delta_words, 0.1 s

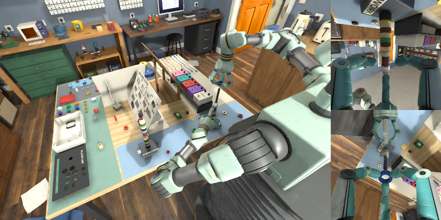R 277 517 719, 0 100 0, -50 0 87, 26, tips 0 -22 132, 18 9 132, -18 9 132. L 249 710 670, 49 17 86, -79 49 35, 44, tips 0 30 132, 27 -15 132, -26 -15 132. Base. Camera 857, -4 70 71, 100 5 0

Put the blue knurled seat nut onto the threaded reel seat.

R right 0 close 15t500504498i495496497m506497496 L right 16 away 27 close 1t500500500i500500500m500500500 B500500500
